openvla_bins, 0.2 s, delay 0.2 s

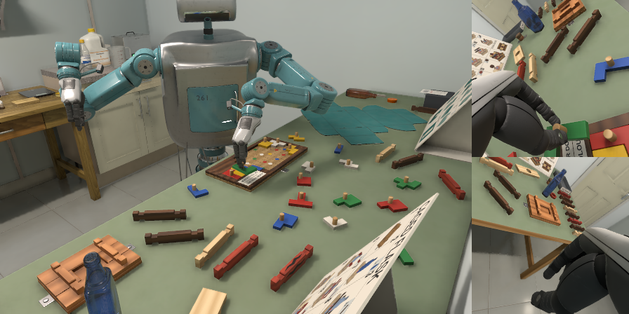R -476 -101 1009, 3 90 43, 20 42 -89, 12, tips 15 28 125, 15 65 126, 7 43 74. L 18 16 997, 2 90 43, 29 -41 86, 2, tips 15 -33 125, 16 -57 126, 6 -43 69. Base. Camera 1310, -3 -90 -43

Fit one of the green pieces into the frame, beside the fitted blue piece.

128 128 128 128 128 128 32 128 128 128 128 128 128 128 128 128 146 118 151 128 121 126 0 128 128 128 128 128 128 128 128 128 128 128 128
